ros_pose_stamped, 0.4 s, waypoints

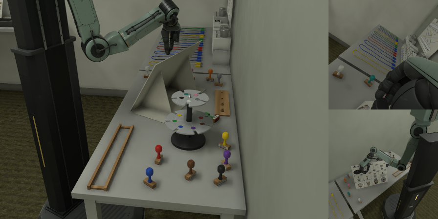R 229 438 245, -8 9 -99, -33 94 11, 23, tips 19 34 149, 31 76 150, 9 77 149, -14 51 67. Base. Camera 1007 -879 728, -46 75 -47, 86 52 0
pose: {position: {x: 0.2292, y: 0.4383, z: 0.2448}, orientation: {x: 0.168, y: -0.984, z: -0.049, w: 0.035}}
gripper: {position: 0.0231}
thumb: {thumb_x: 0.0194, thumb_y: 0.0343, thumb_z: 0.1486}
index: {index_x: 0.0313, index_y: 0.0764, index_z: 0.1500}
middle: {middle_x: 0.0085, middle_y: 0.0766, middle_z: 0.1494}
ring: {ring_x: -0.0135, ring_y: 0.0514, ring_z: 0.0672}
base: {forward: 0.0000, left: 0.0000, turn_left: 0.000}

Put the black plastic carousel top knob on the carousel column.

pose: {position: {x: 0.3099, y: 0.3432, z: 0.3102}, orientation: {x: 0.081, y: -0.994, z: -0.067, w: 0.044}}
gripper: {position: 0.0081}
thumb: {thumb_x: 0.0206, thumb_y: 0.0459, thumb_z: 0.1458}
index: {index_x: 0.0301, index_y: 0.0696, index_z: 0.1481}
middle: {middle_x: 0.0083, middle_y: 0.0718, middle_z: 0.1476}
ring: {ring_x: -0.0135, ring_y: 0.0506, ring_z: 0.0677}
base: {forward: 0.0001, left: 0.0000, turn_left: 0.000}
